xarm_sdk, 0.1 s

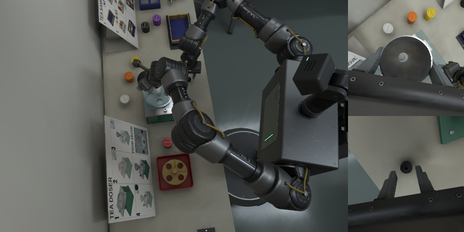R 468 -292 844, 0 0 -100, 99 16 0, 40. L 630 -120 1077, 37 -24 -90, -56 -83 0, 89. Camera 410 365 2114, 7 -32 -95, -98 -18 -2
right.set_servo_cartesian([468.3, -292.0, 843.8, 180.0, -0.2, 99.3])
right.set_gripper_position(311)
left.set_servo_cartesian([629.8, -120.3, 1076.9, -179.9, -26.1, -34.0])
left.set_gripper_position(685)

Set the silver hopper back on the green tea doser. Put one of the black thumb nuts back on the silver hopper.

right.set_servo_cartesian([468.3, -290.5, 844.6, 180.0, -0.1, 99.2])
left.set_servo_cartesian([630.6, -117.2, 1052.7, -180.2, -26.1, -33.9])
left.set_gripper_position(571)
